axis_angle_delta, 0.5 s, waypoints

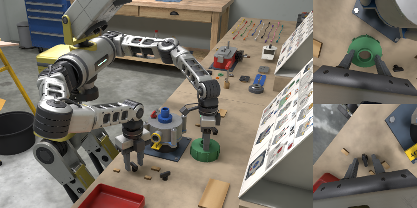R 315 -224 25, 0 0 -100, 58 81 0, 40. L 532 -60 55, 0 0 -100, -21 98 0, 60. Base. Camera 665 -1103 728, -26 85 -45, 96 29 0

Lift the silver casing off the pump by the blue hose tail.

right position: 0.3 -0.4 6.2; rotation: 0.48 -0.55 -0.69 0.2; gripper: 5.8
left position: -0.6 0.1 7.0; rotation: 0.00 -0.05 -1.00 0.8; gripper: 5.0
base: 0.0 0.0 0.0
